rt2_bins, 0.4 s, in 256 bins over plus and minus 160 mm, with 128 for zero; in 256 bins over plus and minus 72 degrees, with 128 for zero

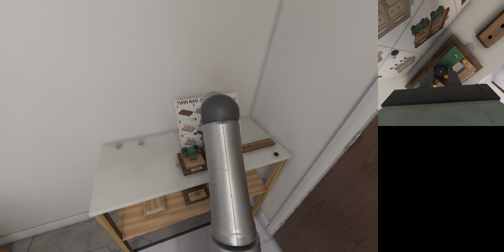R 596 -175 79, 1 -1 -100, -66 -75 0, 34. Base. Camera 15 123 677, 77 -25 -59, -31 -95 0

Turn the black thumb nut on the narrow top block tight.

0 128 129 128 128 128 212 176 128 128 128
